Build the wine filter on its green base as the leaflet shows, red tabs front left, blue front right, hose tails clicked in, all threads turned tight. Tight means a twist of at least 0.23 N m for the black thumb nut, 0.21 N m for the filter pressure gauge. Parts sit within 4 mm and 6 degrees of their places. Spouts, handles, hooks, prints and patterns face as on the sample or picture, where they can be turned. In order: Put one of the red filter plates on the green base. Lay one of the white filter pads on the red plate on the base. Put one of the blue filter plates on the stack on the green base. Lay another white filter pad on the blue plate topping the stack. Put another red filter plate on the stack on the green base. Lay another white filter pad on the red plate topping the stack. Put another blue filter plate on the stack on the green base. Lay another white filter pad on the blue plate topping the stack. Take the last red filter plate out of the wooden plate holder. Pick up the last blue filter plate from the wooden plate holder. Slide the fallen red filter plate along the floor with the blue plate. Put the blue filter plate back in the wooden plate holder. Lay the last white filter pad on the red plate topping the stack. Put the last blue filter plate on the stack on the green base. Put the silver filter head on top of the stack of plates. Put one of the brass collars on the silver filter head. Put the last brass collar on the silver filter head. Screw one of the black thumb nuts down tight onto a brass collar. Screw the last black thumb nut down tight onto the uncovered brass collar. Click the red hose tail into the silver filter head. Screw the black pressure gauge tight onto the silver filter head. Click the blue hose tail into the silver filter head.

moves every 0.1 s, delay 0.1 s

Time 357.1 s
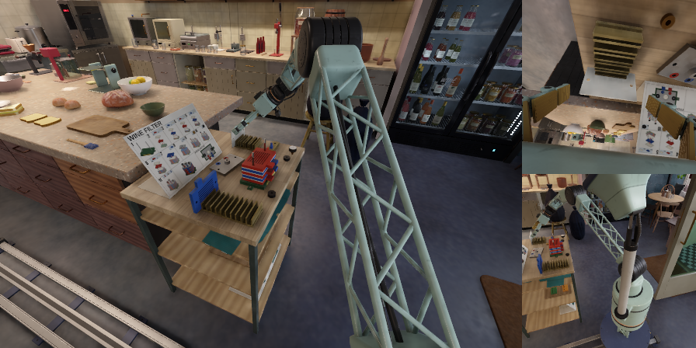C537 R477625524435571528461500408176e538518393 E484537

hold
hold
hold
R496508502
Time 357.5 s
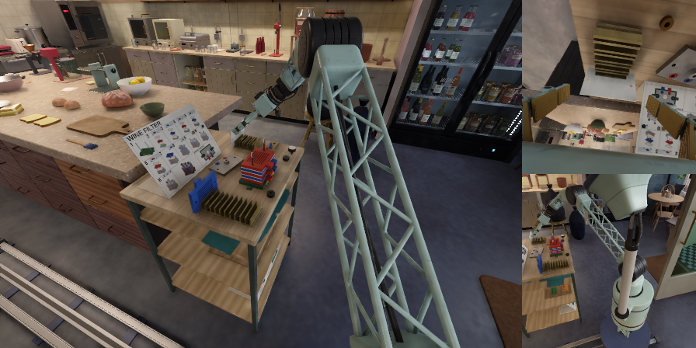C537 R477625524435571528460500408176e538518392 E484537

R492516503
R490521504
R492517503
R496509502501501501500
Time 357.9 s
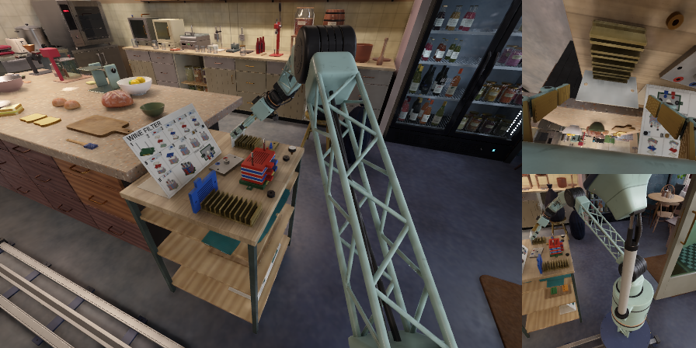C537 R474631526435571528461500408176e536522395 E484537

R498504500
hold
R500500500500500500472
hold
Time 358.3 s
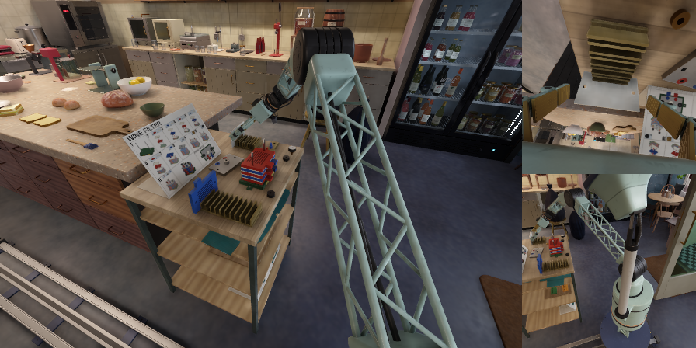C537 R473633526435570529460500408176e536523395 E484537

hold
hold
hold
R500500500
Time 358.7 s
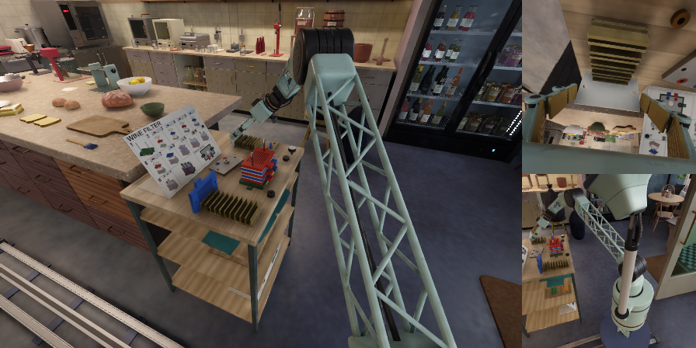C537 R473633526435570529460500408150e536523395 E484537

hold
R500500500500500500497
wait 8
R501500500
hold
hold
hold
R500493500
R500485500499500499500
R500476499
R500472499
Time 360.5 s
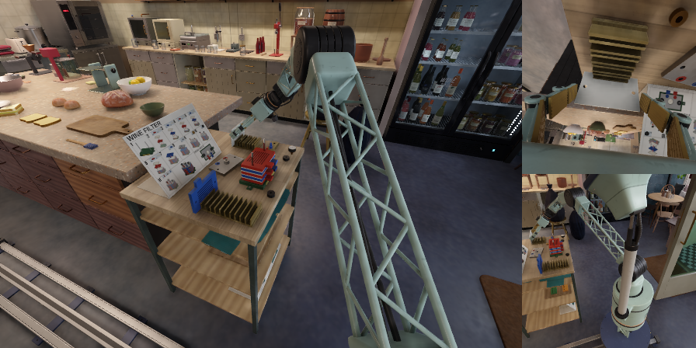C537 R473630526435570528460500408150e536522395 E484537

R502465496497503501500
R504461492493507503500
R507463483486513506500
R510469475480520508500
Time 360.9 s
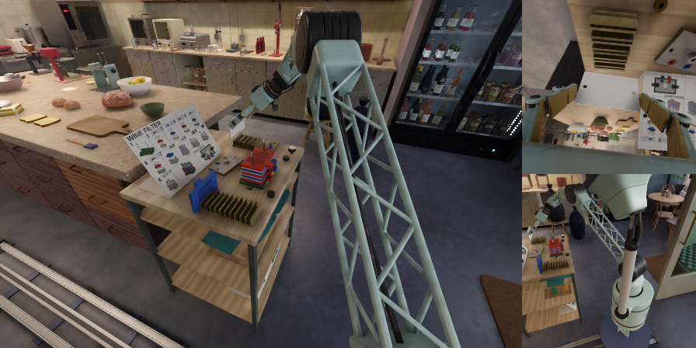C537 R474615524435571528455495411150e537514390 E484537

R512478469476524509500
R513483466473526510500
R514488467472526510500
R513488466472526510500
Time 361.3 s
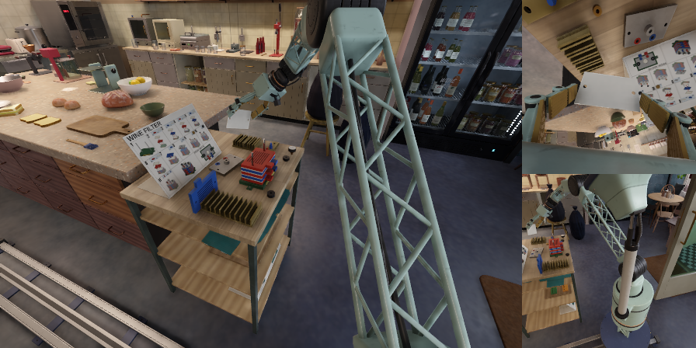C537 R479605511435571528431461439150e540499379 E484537

R513487466472526509500
R514487465472526509500
R514487465473526509500
R513488466473526509500
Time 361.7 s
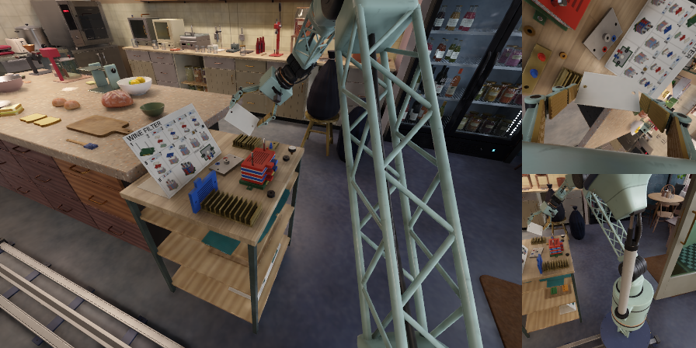C537 R485599497435571527425434492150e543487368 E484537

R513488466472527509500
R513488466472527510500
R514487465473527510500
R514487465473526509500
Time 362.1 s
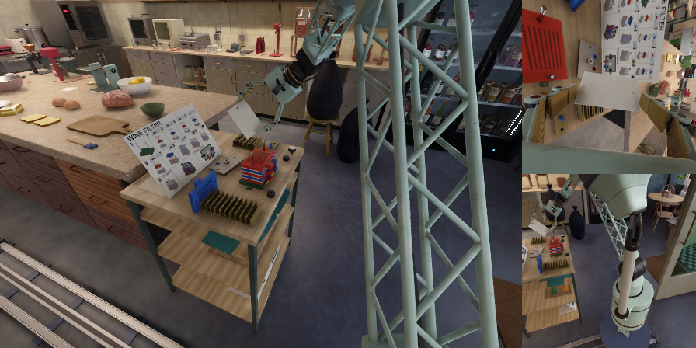C537 R490594482435571527445432548150e546476356 E484537

R514487465473526509500
R513488466473527510500
R514490466474527510500
R514494467474526509500
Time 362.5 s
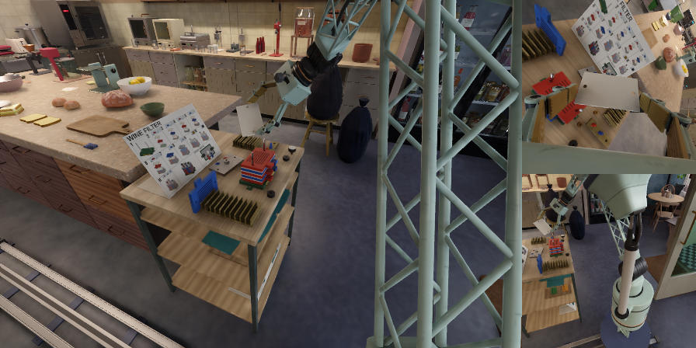C537 R496588466435571527485453587150e549467343 E484537

R513504468475526509500
R512516470477525509500
R509532476482519508500
R507543484487512505500
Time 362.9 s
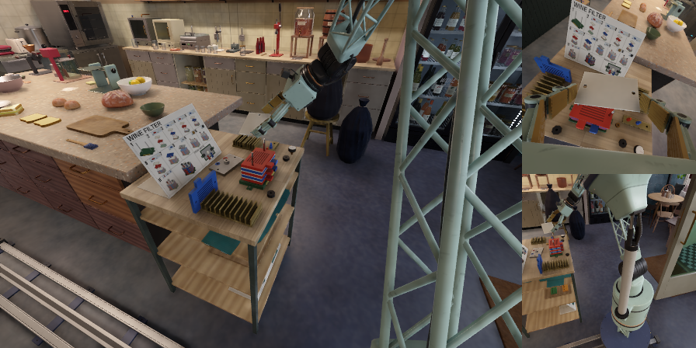C537 R502589452435570529529487595150e551460333 E484537

R503540492492505502500
R501528497497501500500
R500514500
hold
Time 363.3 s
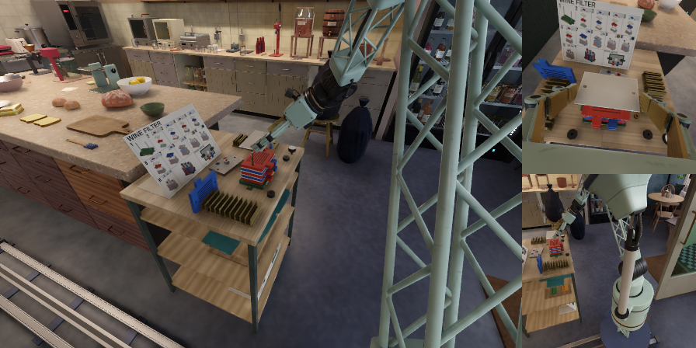C537 R504605448435570529541500591150e553464338 E484537

hold
hold
R500506500
R501512500500499499500
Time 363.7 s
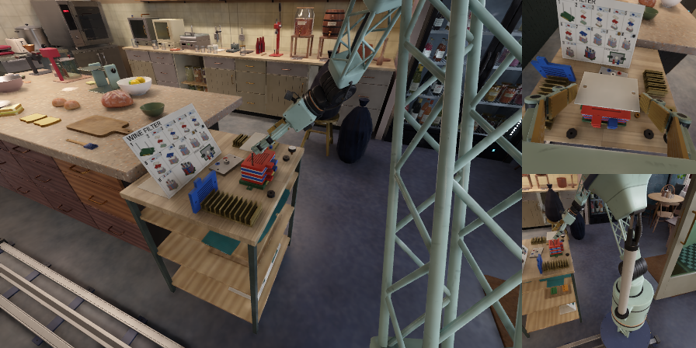C537 R504606448435570528540500592150e553464339 E484537

R501516501
R500517500
R500523500
R500529500
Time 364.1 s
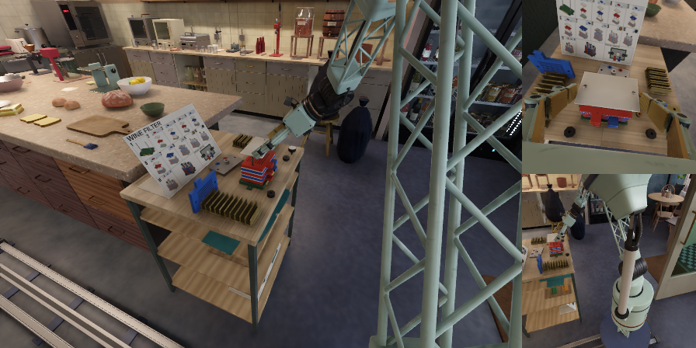C537 R504612448435571528539500592150e553467343 E484537

R501527500
R500518500
R500509500
R500503500
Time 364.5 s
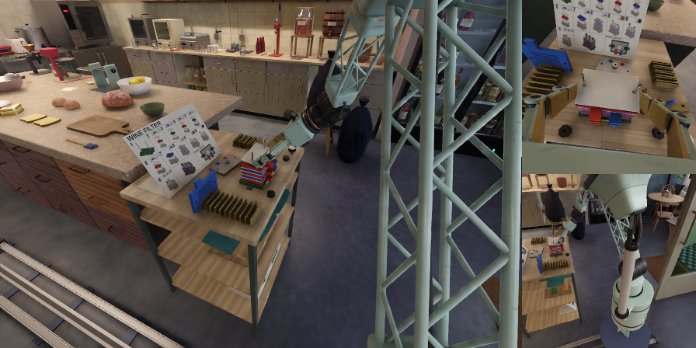C537 R504623448435571528539500592150e554472350 E484537

hold
hold
R500500500500500500516
hold
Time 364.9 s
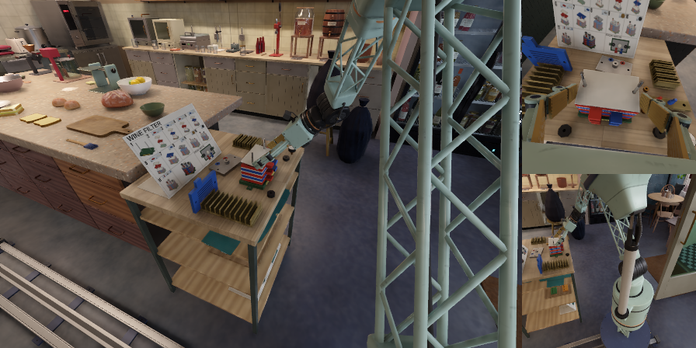C537 R504623448435571528539500592150e553472350 E484537

hold
hold
hold
hold
R502490499
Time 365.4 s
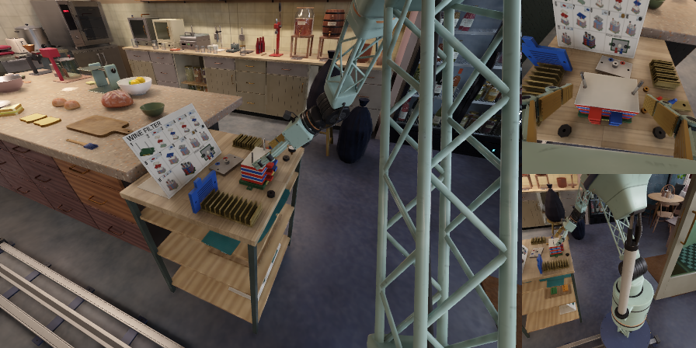C537 R504623448435571528539500592166e553472350 E484537

R503479497500501500510
R499467490
R491464484
R477472477500500501500
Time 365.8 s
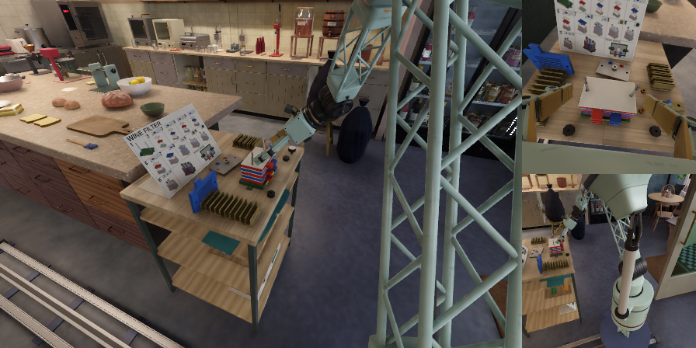C537 R504615446436571528540500592168e553467343 E484537

R465486473499501502500
R459499472499501502500
R458504472
R458506472500500502500
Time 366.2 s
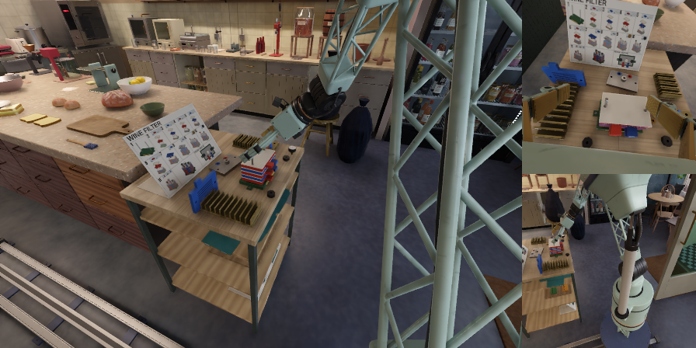C537 R491608435435570529542501591176e546460332 E484537

R458507471
R459506472
R457506472499498500500
R457507472499498499500
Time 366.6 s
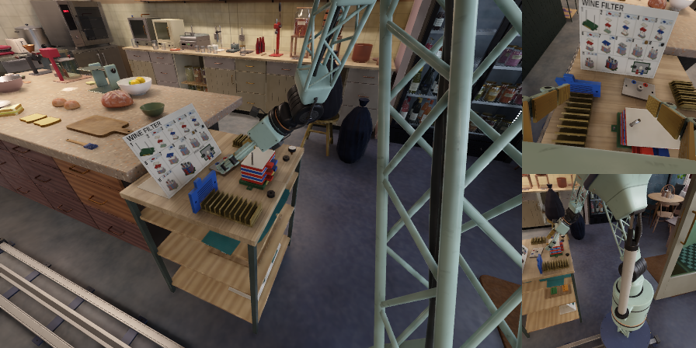C537 R473611423435569530543501590176e537458327 E484537

R458508472500498499500
R461512474
R467517477500498500500
R480520486
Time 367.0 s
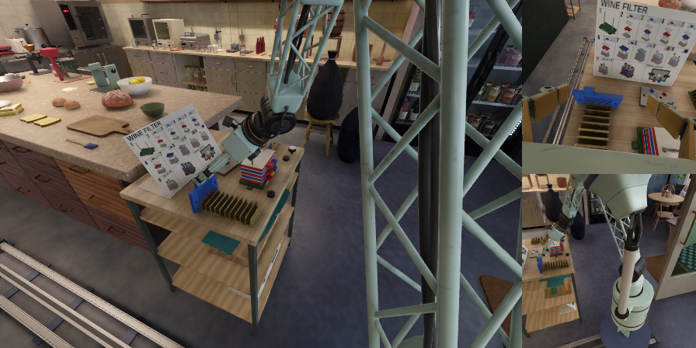C537 R455614412436571529541500591176e527457323 E484537

R492519494
R499512500
R500505501
hold
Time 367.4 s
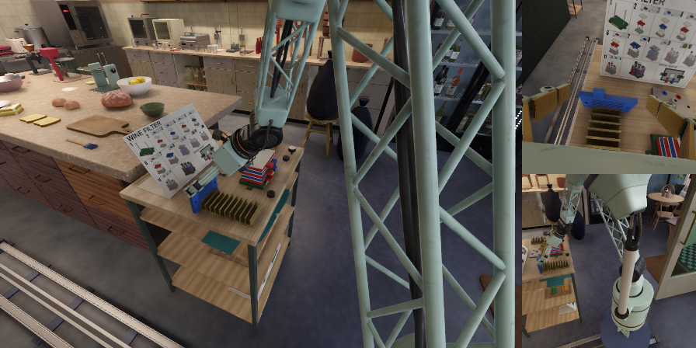C537 R449622408435571529540500592176e522460327 E484537

hold
R500506500
R500513500
R500519501
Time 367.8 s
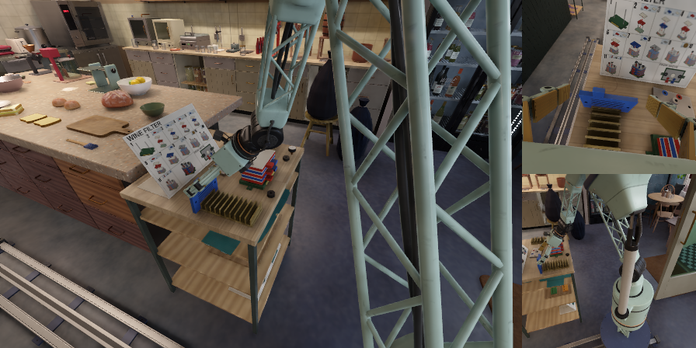C537 R449623408435571528540500592176e522460329 E484537

R500521500
R500520500
R500515500500500499500
hold
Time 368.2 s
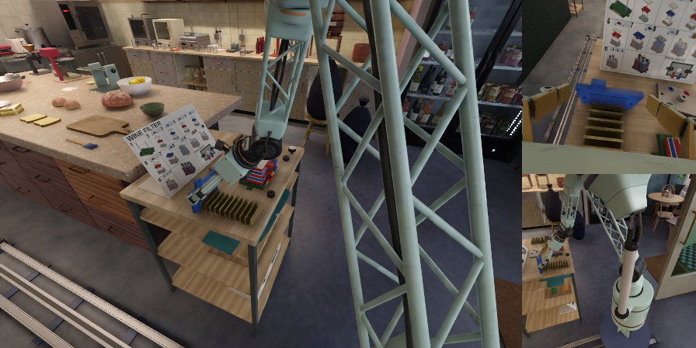C537 R449631408435570528540500592176e520465336 E484537

R500502500
hold
R500500501500500500467
hold
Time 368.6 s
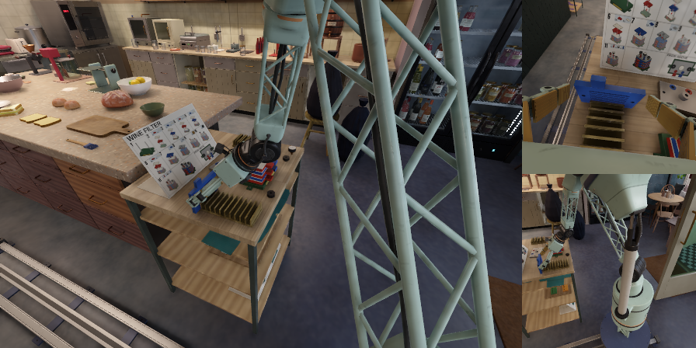C537 R449633408435571528540500592176e519466337 E484537

R500500500
hold
hold
hold
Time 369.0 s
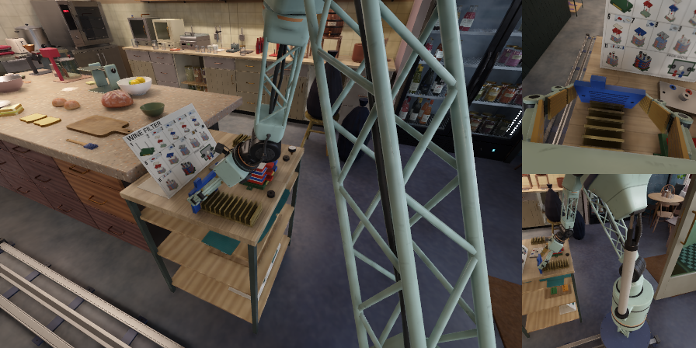C537 R449633408435571528540500592150e519466337 E484537

hold
R500500500500500500491
hold
hold
hold
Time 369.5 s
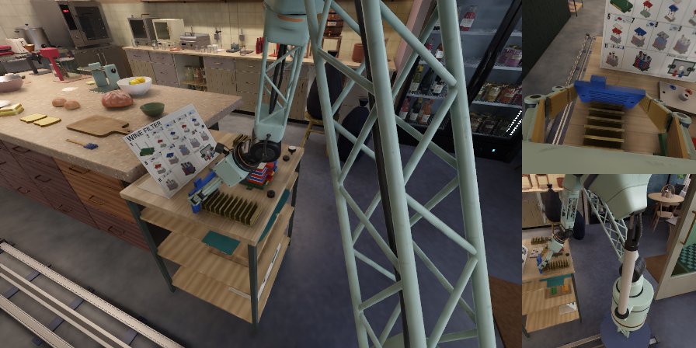C537 R449633408435571528540500592150e519466337 E484537

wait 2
R500493500
R500485500
R500476500
R501470500501500500500
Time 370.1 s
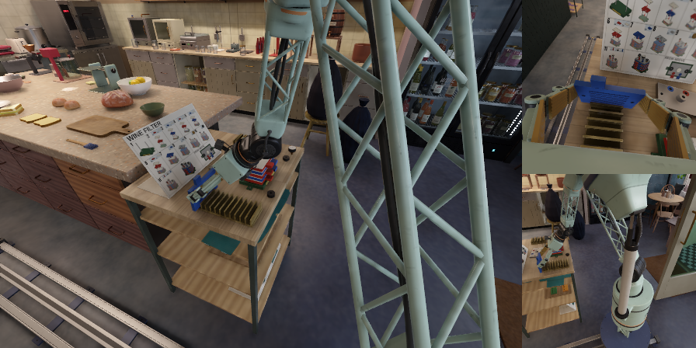C537 R449629408435571528540500592150e520464335 E484537

R505464503505495499500
R510462507511489497500
R516469513517482495500
R520477516522478493500
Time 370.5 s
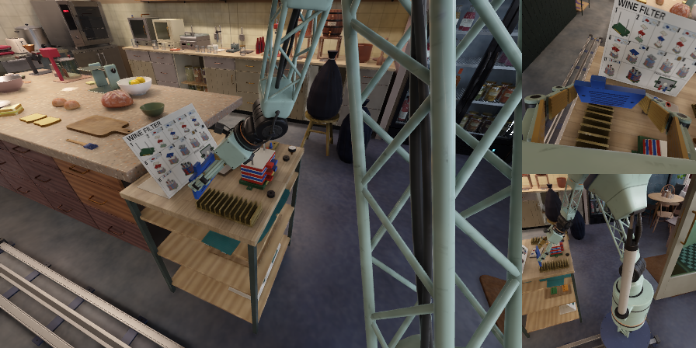C537 R452614410435570528529488595150e525457323 E484537

R523481519526475493500
R525481518527474492500
R525481519528474490500
R524481519528474489500
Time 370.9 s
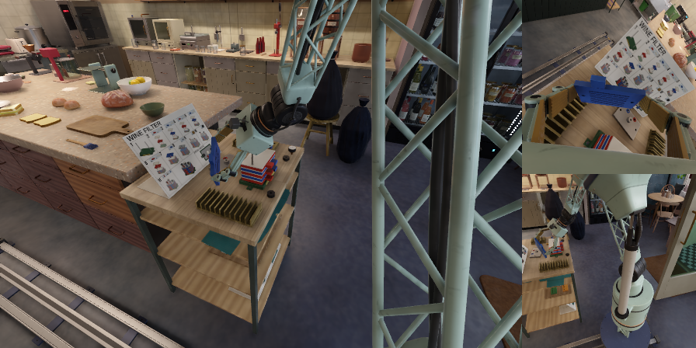C537 R463606418432567529488450586150e533456322 E484537

R524481519528474489500
R525481519528474490500
R524482518528474490500
R524482518528474489500
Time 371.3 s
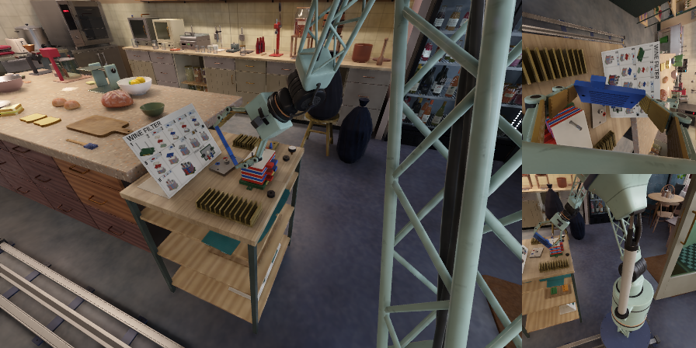C537 R473597426431566529449427545150e539455321 E484537

R524481518528474488500
R524482518527475488500
R524482518527474488500
R523483518527474488500
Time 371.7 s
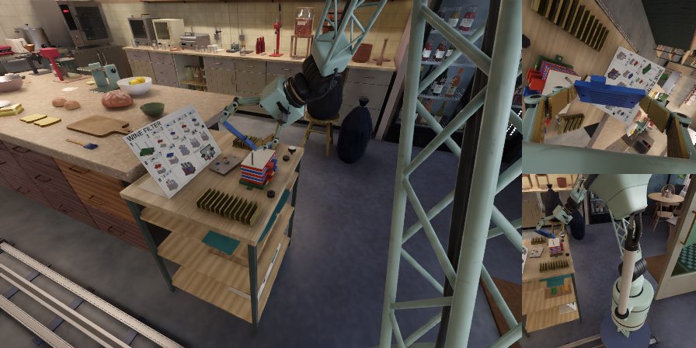C537 R484590433431567529428431488150e544455321 E484537

R523483518527474488500
R523484518527475488500
R523489517526475487500
R522497517526475487500
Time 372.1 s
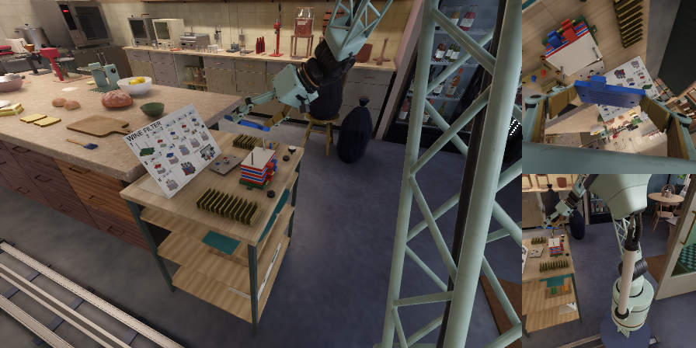C537 R494583441432568528434460437150e548455322 E484537

R521512516524476488500
R519527515521479490500
R513542510514486493500
R506548504507494497500
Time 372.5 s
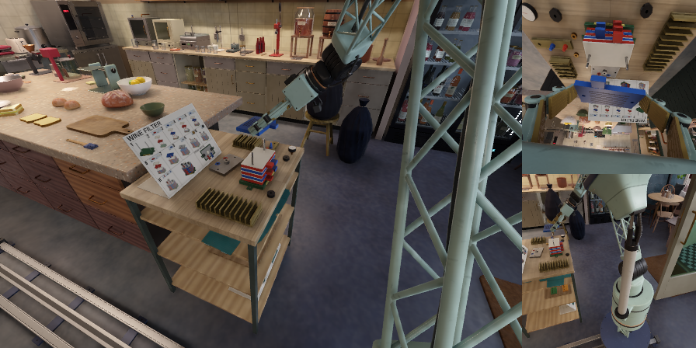C537 R503590448434570528458496409150e551459329 E484537

R501541501503499498500
R501528499
R500513499
hold
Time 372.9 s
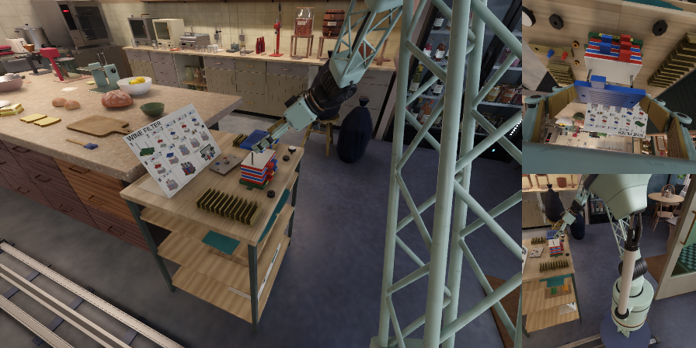C537 R504606448435570529460501408150e553464339 E484537

hold
hold
R500505499500500501500
R500511499
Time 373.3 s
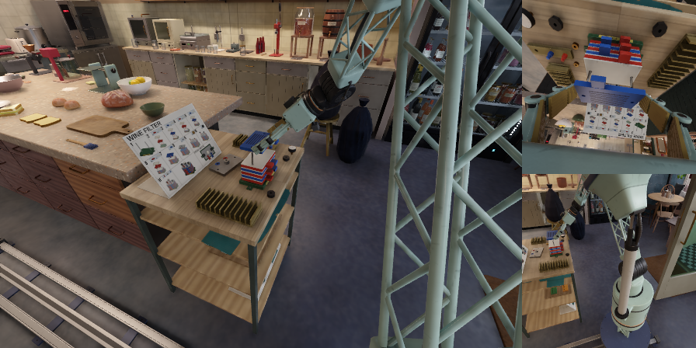C537 R504606448435571528460501408150e552465339 E484537

R500514500
R501515500
R501521500
R500526500
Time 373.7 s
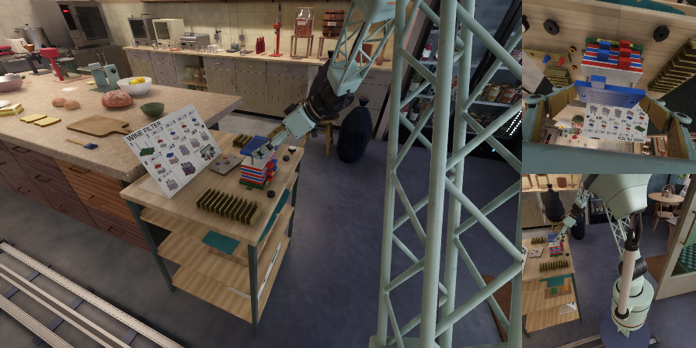C537 R504613448435570528460500408150e553467343 E484537

R500523500
R501515499500500500500
R501507499
R500502500
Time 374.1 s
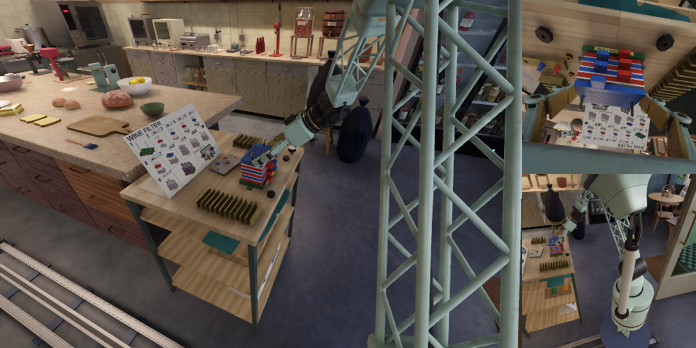C537 R504622448434570529460500408150e554471349 E484537

hold
hold
R500500500500500500516
hold
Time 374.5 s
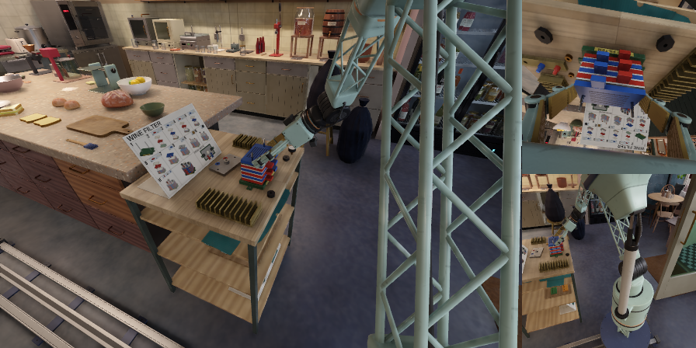C537 R504622448435570528460500408150e554471349 E484537

hold
hold
hold
hold
R501489499
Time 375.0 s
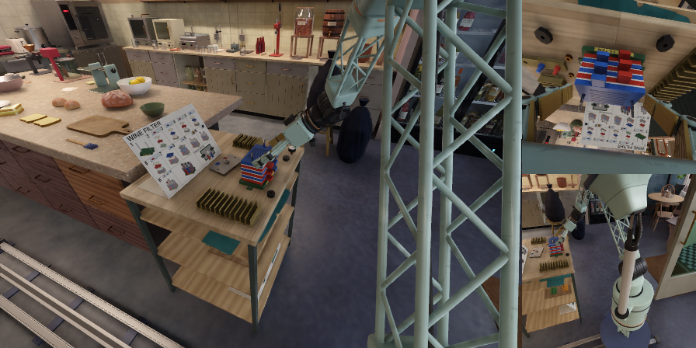C537 R504622448435570528460500408166e554471350 E484537

R503476498
R506461497
R506453498500499500460
R501452500501495498460
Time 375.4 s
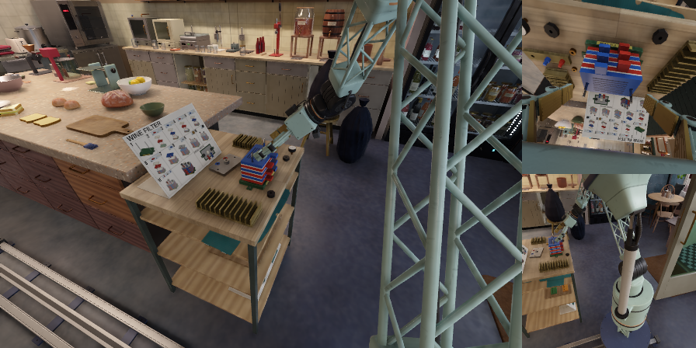C537 R506610447435570528460500408166e554467343 E484537

R495458503502491496460
R488476507502487494460
R484492509503484493462
R480506511503483492500
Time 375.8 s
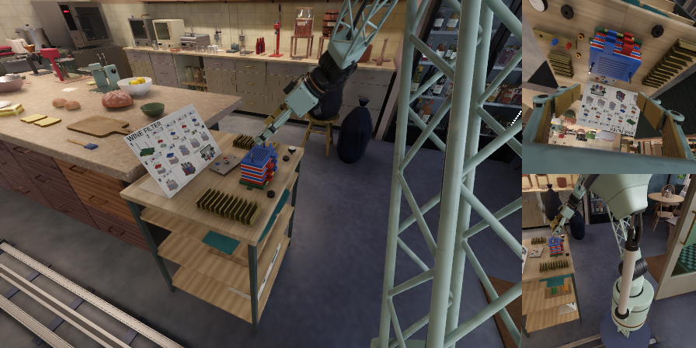C537 R503595449437575521474505403130e551462335 E484537

R480509510504483492500
R479510510504484492500
R480511510504484492500
R480511510504484492500
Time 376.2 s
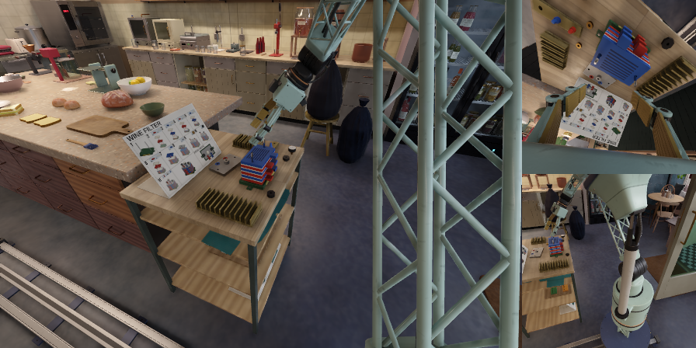C537 R494599453443582509501512401114e545467344 E484537

R480511510504485492500
R480510510505485491500
R480510510505485491500
R480510510504485491500
